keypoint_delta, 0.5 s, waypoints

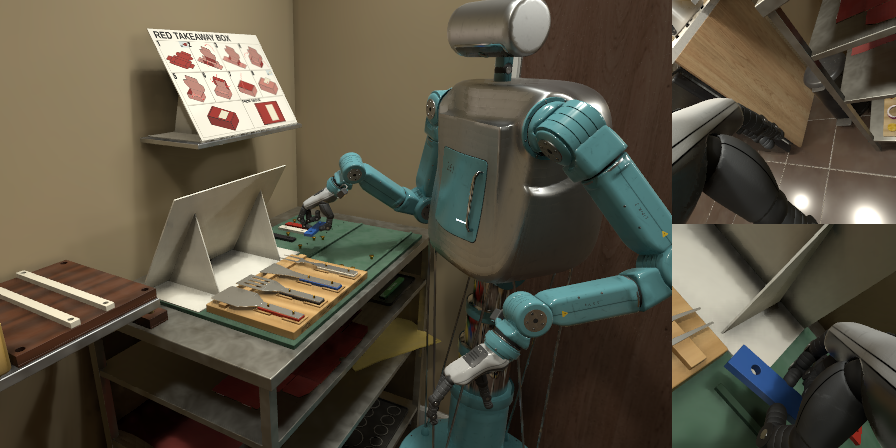R -58 486 1353, 0 100 0, -94 0 34, 11, tips 17 28 107, 18 64 108, 7 45 63. L 238 628 759, 0 100 0, 96 0 26, 96, tips 15 12 123, 21 -106 124, 4 -106 125. Base. Camera 1432, 0 32 95, 100 0 0

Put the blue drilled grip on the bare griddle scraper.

R506499400490501514509501483t501507497i501492497m500500500 L500500500 B500500500
